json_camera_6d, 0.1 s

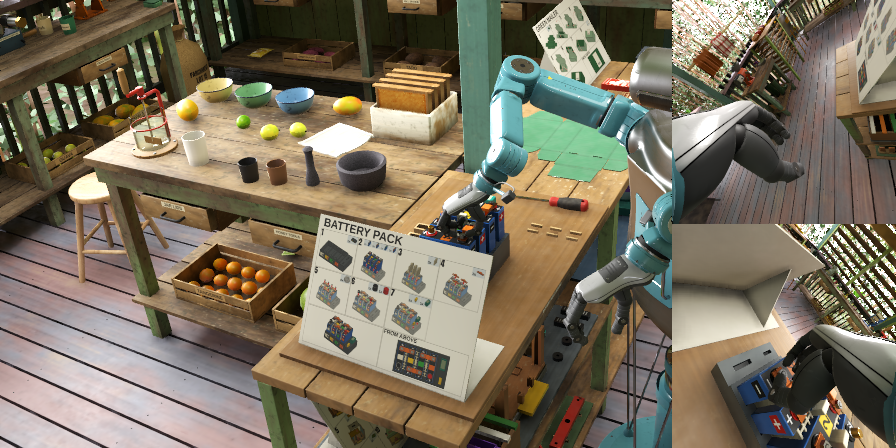R 289 32 1842, 12 85 51, -98 2 20, 7, tips 18 31 106, 18 63 108, 7 44 74. L 415 167 1264, 12 85 51, 98 -17 5, 43, tips 15 -18 125, 21 -76 126, 5 -76 126. Base. Camera 2036, -12 -85 -51
{"right": {"position": [0.289, 0.032, 1.842], "rotation": [-0.156, 0.526, -0.836, -0.980, 0.021, 0.196], "gripper": 0.007, "thumb": [0.018, 0.031, 0.106], "index": [0.018, 0.063, 0.108], "middle": [0.007, 0.044, 0.074]}, "left": {"position": [0.415, 0.167, 1.264], "rotation": [-0.129, -0.496, 0.859, 0.984, -0.169, 0.049], "gripper": 0.043, "thumb": [0.015, -0.018, 0.125], "index": [0.021, -0.076, 0.126], "middle": [0.005, -0.076, 0.126]}, "base": [0.000, 0.000, 0.000]}

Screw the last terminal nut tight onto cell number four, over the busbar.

{"right": {"position": [0.289, 0.032, 1.842], "rotation": [-0.161, 0.525, -0.836, -0.980, 0.019, 0.200], "gripper": 0.006, "thumb": [0.018, 0.032, 0.106], "index": [0.018, 0.061, 0.108], "middle": [0.007, 0.044, 0.074]}, "left": {"position": [0.415, 0.167, 1.264], "rotation": [-0.128, -0.496, 0.859, 0.984, -0.169, 0.049], "gripper": 0.043, "thumb": [0.015, -0.018, 0.125], "index": [0.021, -0.076, 0.126], "middle": [0.005, -0.076, 0.126]}, "base": [0.000, 0.000, 0.000]}
